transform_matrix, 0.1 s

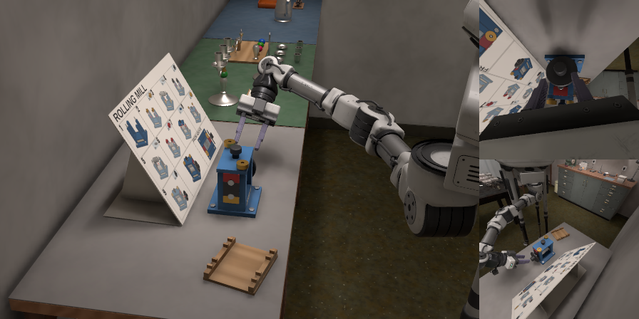R 751 -299 101, -1 75 -66, -93 -25 -26, 47. Base. Camera 227 910 788, 36 -79 -49, -91 -42 1
matrix: 0.360 -0.933 -0.014 0.751 -0.612 -0.248 0.751 -0.299 -0.704 -0.262 -0.660 0.101; gripper: 0.047
base: 0.000 0.000 0.000

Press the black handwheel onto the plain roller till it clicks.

matrix: 0.359 -0.932 0.048 0.753 -0.714 -0.241 0.658 -0.315 -0.602 -0.270 -0.752 0.129
